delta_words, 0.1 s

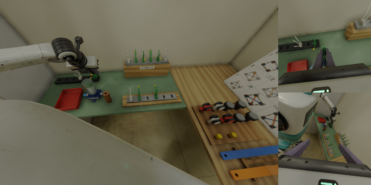R 258 113 26, -66 57 49, 30 -39 87, 128. L -276 380 465, -5 84 54, 99 0 10, 13. Base. Head 24 51. Camera 529, 0 78 62, 100 0 0

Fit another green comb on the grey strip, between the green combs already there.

R right 0 L right 52 up 6 near 5 tipaway 0 close 13 B500500500
